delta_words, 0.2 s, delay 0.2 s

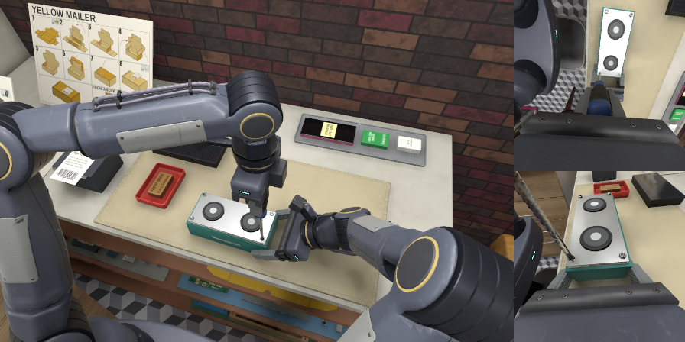R -12 716 373, -77 58 27, 33 0 94, 90. L -16 521 338, 0 100 0, 31 0 95, 29. Base. Camera 1542, -3 79 61, 100 4 0

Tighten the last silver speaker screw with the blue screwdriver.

R left 1 tipaway 0 close 10 L right 1 down 5 away 1 cw 49 close 29 B500500500
